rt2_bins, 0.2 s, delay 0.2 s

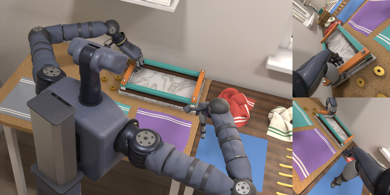R 405 -245 932, 0 0 -100, 74 67 0, 96, tips 15 -12 123, 21 106 124, 4 106 125, -13 107 122, -28 104 102. L 542 227 856, 8 4 -100, -35 94 1, 30, tips 15 -24 124, 21 -69 126, 4 -69 125, -12 -70 121, -27 -71 109. Base. Camera -675 -733 2144, 59 42 -69, 63 -77 8

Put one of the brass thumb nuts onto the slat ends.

0 128 128 128 128 128 128 0 128 128 128 128 128 128 128 128 128 128 128 128 128 128 128 128 129 141 128 128 129 175 128 128 128 128 128 128 128 128 128 128 128 128 128 128 128 128 128 128
